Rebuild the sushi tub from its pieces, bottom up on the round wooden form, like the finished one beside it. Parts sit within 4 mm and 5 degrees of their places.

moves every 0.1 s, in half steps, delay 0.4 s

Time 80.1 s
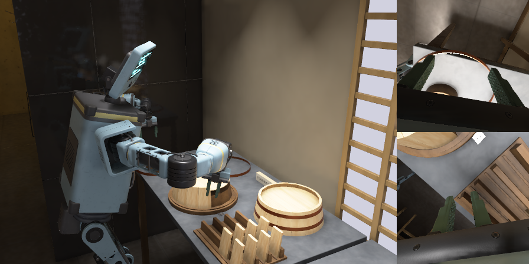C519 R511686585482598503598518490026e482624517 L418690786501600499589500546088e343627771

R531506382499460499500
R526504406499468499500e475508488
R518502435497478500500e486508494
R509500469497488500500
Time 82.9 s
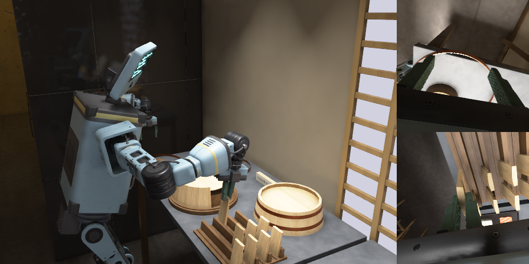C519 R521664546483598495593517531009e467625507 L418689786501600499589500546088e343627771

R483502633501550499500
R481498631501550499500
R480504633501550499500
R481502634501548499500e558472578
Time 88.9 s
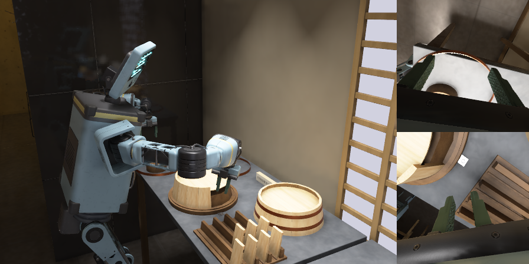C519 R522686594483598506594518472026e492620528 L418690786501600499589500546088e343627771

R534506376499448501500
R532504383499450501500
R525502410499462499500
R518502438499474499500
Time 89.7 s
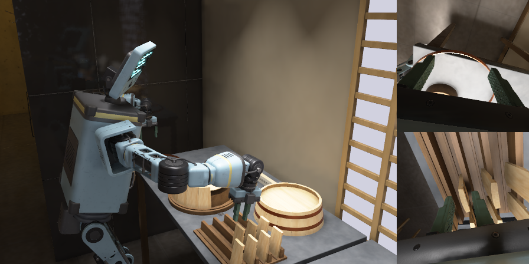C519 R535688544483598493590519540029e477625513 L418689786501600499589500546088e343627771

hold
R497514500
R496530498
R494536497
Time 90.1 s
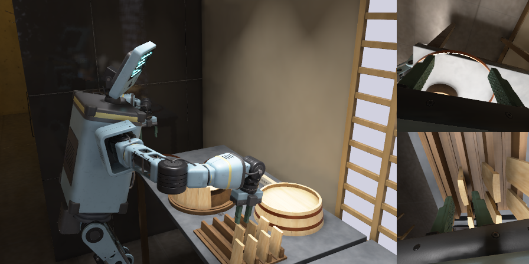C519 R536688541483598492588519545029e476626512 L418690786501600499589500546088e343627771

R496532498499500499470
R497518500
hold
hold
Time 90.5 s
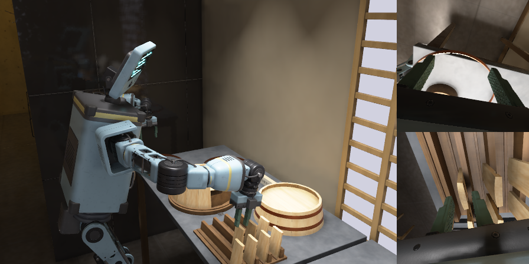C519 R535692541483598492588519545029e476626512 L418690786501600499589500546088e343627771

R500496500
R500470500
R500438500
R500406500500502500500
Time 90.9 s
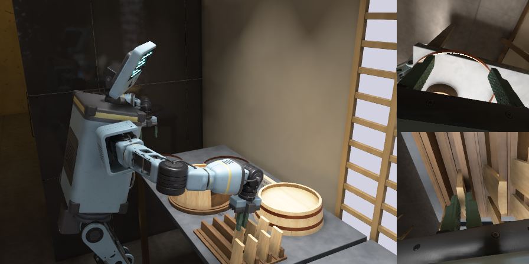C519 R535696541484598491588518544010e476627512 L418689786501600499589500546088e343627771

R498388504500504500500
R495386530500514500500e511478506
R492400561501528501500e522470515
R487434596500544500500
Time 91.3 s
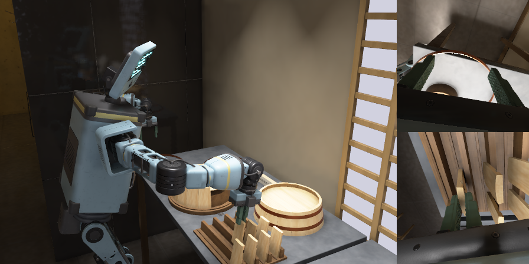C519 R535687541484598492588518544009e475626512 L418689786501600499589500546088e343627771

R483470621500556500500
R480492633501562499500
R480500635501564499500
R481502637501564499500
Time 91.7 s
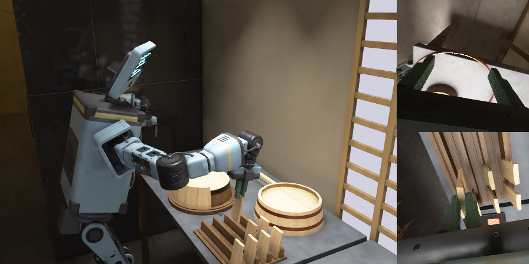C519 R534664550483598495594517530009e476622513 L418690786500600499589500546088e343627771

R483502638501564499500e543478550
R483502635501566499500e543474556
R483502635501566499500e542476562
R483504635501564499500e545478573
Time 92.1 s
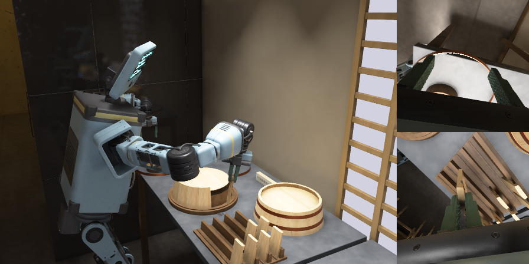C519 R529662578484599501598516486009e484618520 L418689786501600499589500546088e343627771

R483500635501564499500e543476583
R483502635501564499500e540476591
R484500637501564499500e536476598
R483502635501566499500e530476607
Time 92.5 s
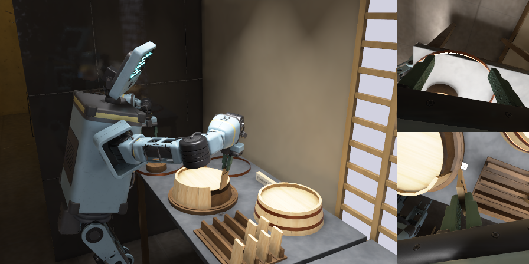C519 R525662607488599508580515442009e494613533 L418690786500600499589500546088e343627771

R483502635499566499500e523476614
R484500634499564499500e514476622
R484504634500564500500e506482625
R484506631501564499500e497486627
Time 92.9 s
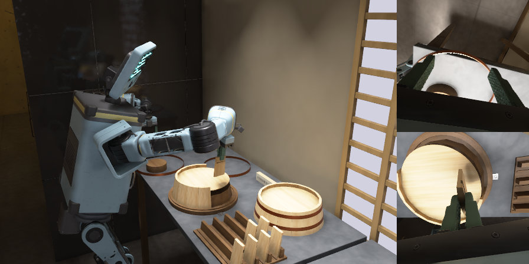C519 R522662636493599512545514412009e503607552 L418690786500600499589500546088e343627771

R484516626500562500500e489496627
R486540604500550500500e488514609
R491566578501538499500e490528585
R498594541500522500500e499544551
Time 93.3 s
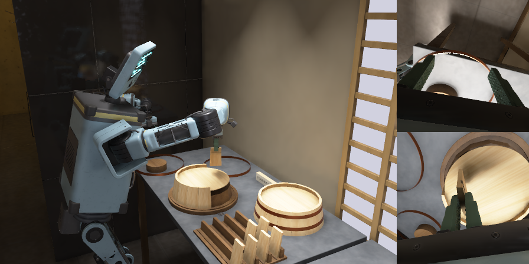C519 R518662664500599512500512401009e506602578 L418689786501600499589500546088e343627771

R501596516e504548524
R501584501
R500560500501500499500
R499534499
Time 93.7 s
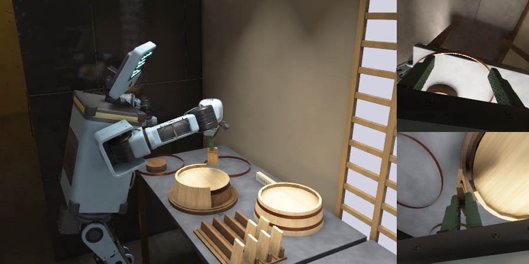C519 R515673685504599511467511406009e503604602 L418690787501600499589500546088e343627771

R500510500
hold
hold
R497504491
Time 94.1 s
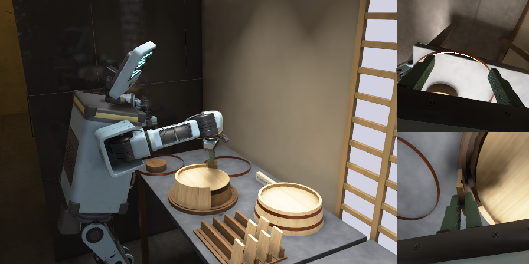C519 R515689685504599511465512407009e504613605 L418690786501600499589500546088e343627771

R495508483
R495508480
R493508481
R496512487
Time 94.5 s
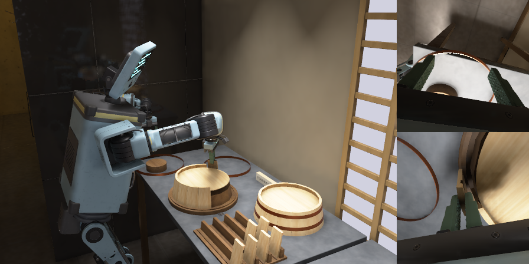C519 R515689685505599511466512407009e504614605 L418689786501600499589500546088e343627771

R500514494503500500500
R500512497504500499500
R497506494507500499500
hold
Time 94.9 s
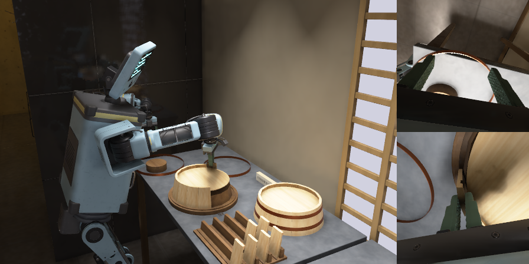C519 R514691681505599511466512407009e505614602 L418689786501600499589500546088e343627771

R499502499
hold
hold
R500502500500500500511
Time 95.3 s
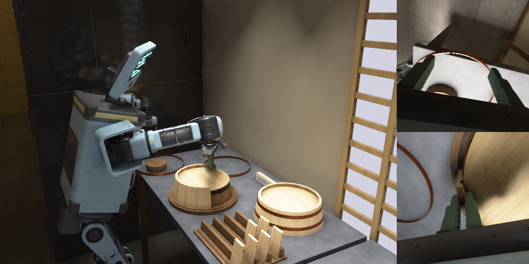C519 R514693680506599515466516407009e506615599 L418690786501600499589500546088e343627771

hold
hold
hold
R499486499
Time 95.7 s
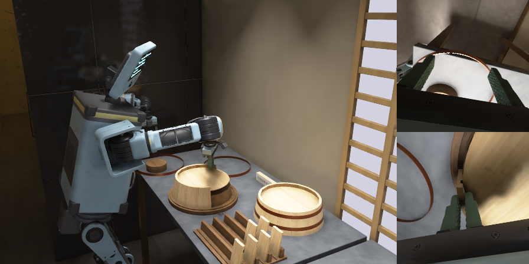C519 R514693680506599515466516407010e506615599 L418690786501600499589500546088e343627771

R497462494e499472490
R502448473500490500500e501464466
R510452441500474500500e506474434
R522466413501458499500e509490403
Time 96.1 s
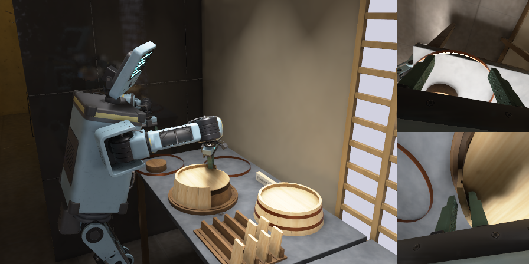C519 R513693680505599515466516407020e506615599 L418690786501600499589500546088e343627771

R528492390500444500500e508506390
R531504382500438500503e501516385
R534504382500436500500e493518388
R531506382500434500500e485518395
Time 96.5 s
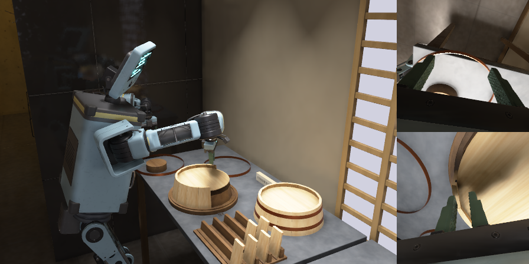C519 R515683672504599516478517404020e507609591 L418689787501600499589500546088e343627771

R531510379499434501500e481518405
R531504379500436500500
R532504380500436500500
R532508380500436500500
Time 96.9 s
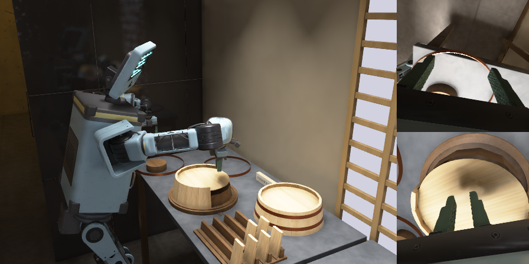C519 R522683646497599517523517404023e507612567 L418689786501600499589500546088e343627771

R532508378500434500503
R532506378499434499500e470506446
R534506379499436499500
R534504379500436500500
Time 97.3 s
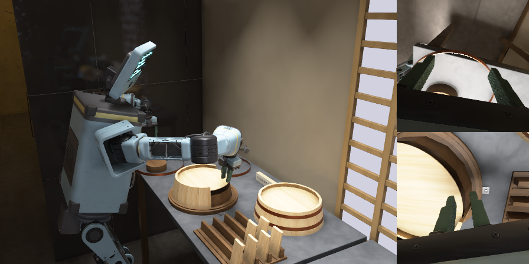C519 R528685620489598514564518426023e502616547 L418689786501600499589500546088e343627771

R532508378499434501500
R535506378497434500500
R535506378499436499503
R532504380500436500500e479500475
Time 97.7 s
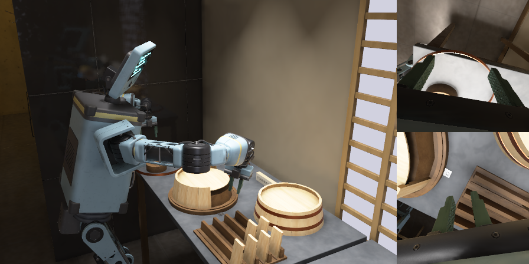C519 R535686594484598507591518463026e495619534 L418689786501600499589500546088e343627771

R532506383500438500500
R529504403499448499500
R521504430497462500500
R512502458497476500500
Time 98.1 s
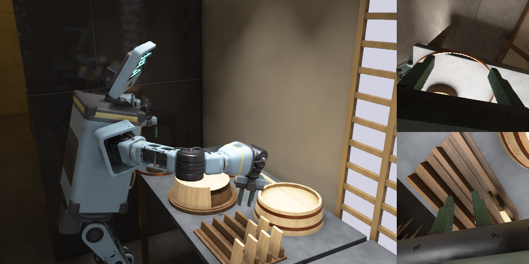C519 R543687568482598499598518510029e490622526 L418690786501600499589500546088e343627771

R506502483
R503500497500498500500
hold
hold
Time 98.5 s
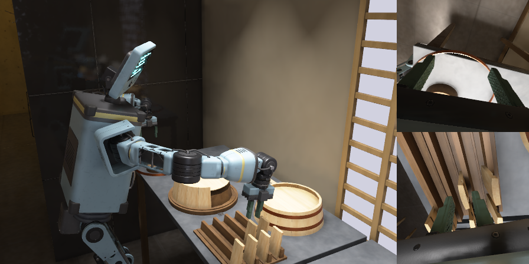C519 R548688549483598493589519542029e487622523 L418689786501600499589500546088e343627771

R497516500
R494530500
R494536497
R496530498500498497470
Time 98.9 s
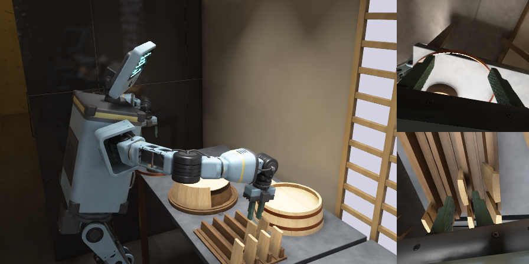C519 R548688548483598492588519544029e487622523 L418690786501600499589500546088e343627771

R497518500
R497506500500500500500
hold
R500496500
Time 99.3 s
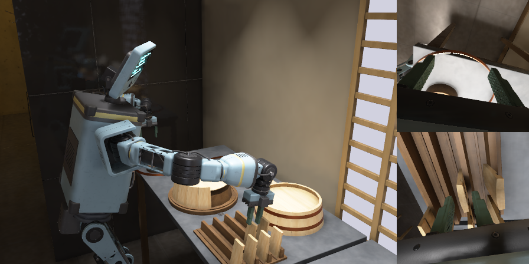C519 R548694547483598492588519544029e487624523 L418690786501600499589500546088e343627771

R500470500
R500438500
R500406500
R500388506500504500500e494468497
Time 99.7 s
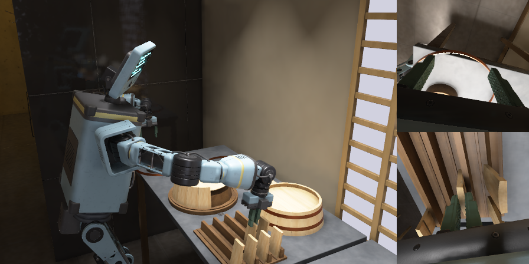C519 R547695547484598492588518544009e487624522 L418690786501600499589500546088e343627771

R495386532500520500500
R490400562500538500500
R484436596500556500500
R480470621500572500500
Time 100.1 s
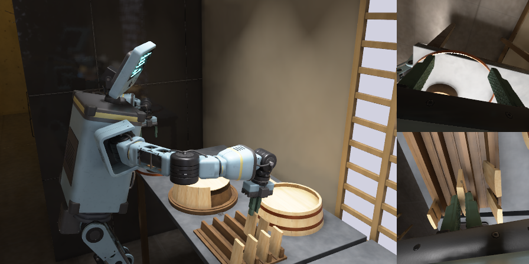C519 R547680547484598492588518544009e486622521 L418689786501600499589500546088e343627771

R480492633500580500500e528486535
R480498635501582499500e526482536
R479500637501584499500e527484540
R479500637501584499500e529480547
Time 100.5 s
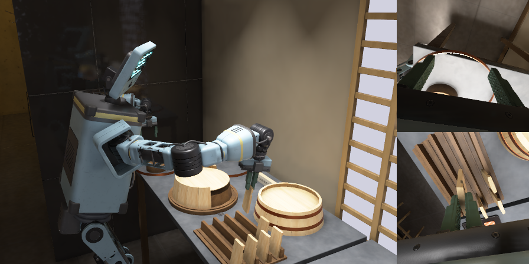C519 R545663563483599498598517513009e488616524 L418689786501600499589500546088e343627771

R481504637501584499500
R481502637500584497500
R481504637500584500500
R483500635501584499500e529472580
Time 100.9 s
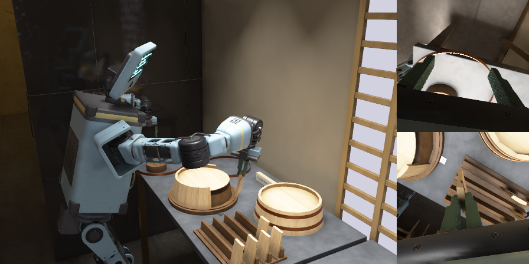C519 R540662592486599507588516455009e493613532 L418689786501600499589500546088e343627771

R483502633500584500500
R481500631499582499500
R480502633499582499500
R481502631500584500500e509472619
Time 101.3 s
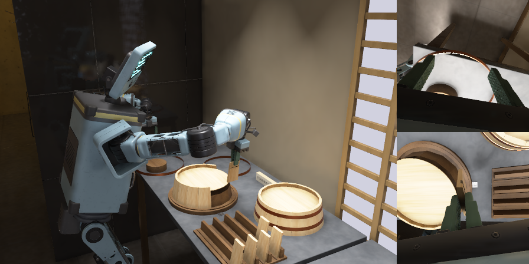C519 R536662621493599513545515412009e500609545 L418690786500600499589500546088e343627771

R483504630500584500500e499472626
R483510624500580500500e491484627
R484542601500566500500
R488568575500548500500
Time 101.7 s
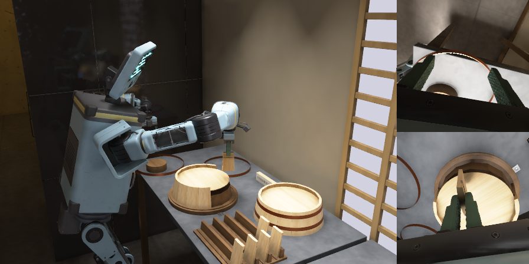C519 R532662650502599513487513402009e505603567 L418689786501600499589500546088e343627771

R496592540500528500500
R500596514
R501584499e507536510
R500560497
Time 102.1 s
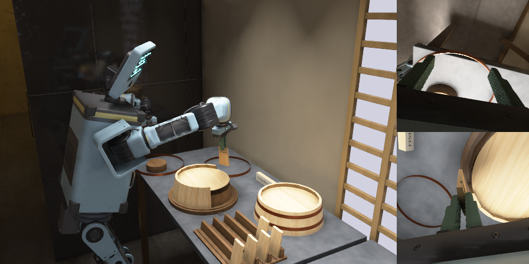C519 R528668674508599509439512422009e504600593 L418690787501600499589500546088e343627771

R500532500
hold
hold
hold
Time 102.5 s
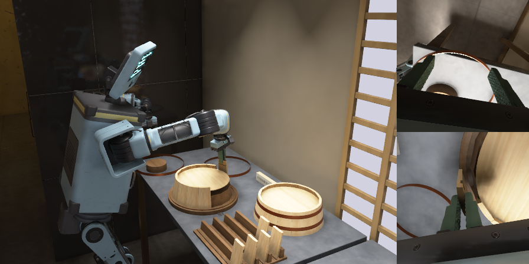C519 R528687677509599509433512427009e505609601 L418690786500600499589500546088e343627771

hold
R496502493
R490506487
R488508484
R488508484
R492510491500502500500
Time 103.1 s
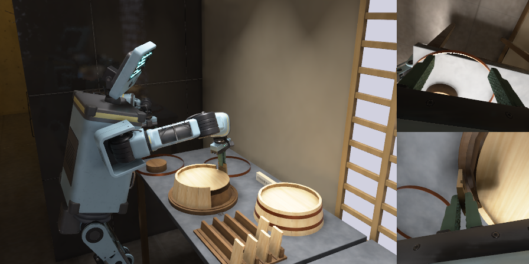C519 R528689677509599509433512427009e505611601 L418689786501600499589500546088e343627771

R496514496
R497512497503500497500
R496506496506500494500
R497502497
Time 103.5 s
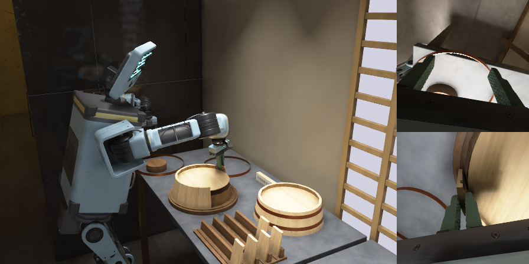C519 R525691674509599509433512427009e506611598 L418689786501600499589500546088e343627771

R499502499
hold
hold
R500502500500500500511
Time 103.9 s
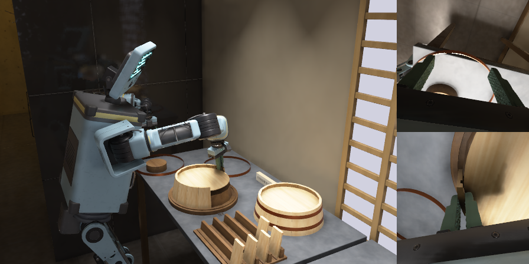C519 R525693674511599511433515428009e506611596 L418690786501600499589500546088e343627771

hold
hold
hold
R499484499
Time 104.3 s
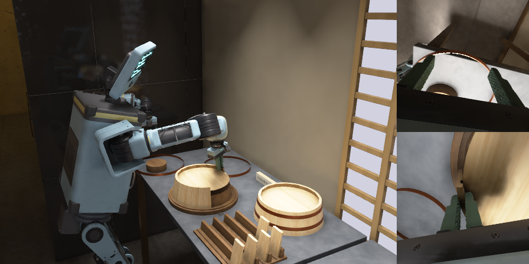C519 R524693673512599512433516428010e506611596 L418690786501600499589500546088e343627771

R496460496
R501448475500488500500e498466463
R511452442500464500500e503472431
R523470411500442500500e507492400
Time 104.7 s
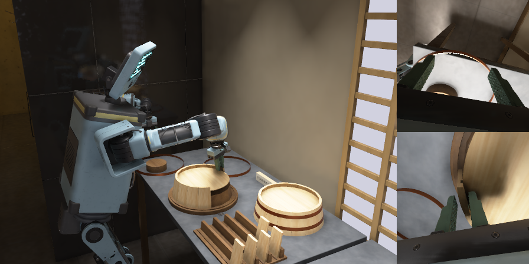C519 R524693673511599511433516428020e506611596 L418690786501600499589500546088e343627771

R532492392500428500500e505514387
R537502385500422500503e498524385
R535506386500420500500e494544390
R535508389500420500500e490564396
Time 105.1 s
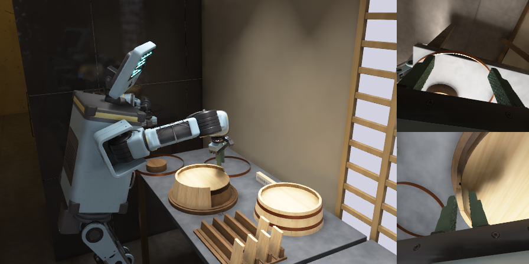C519 R526683665510599514446517417020e506606588 L418690787501600499589500546088e343627771

R537510385500420500500e484560408
R538506383500420500500
R537506385500420500500
R535506386500420500503
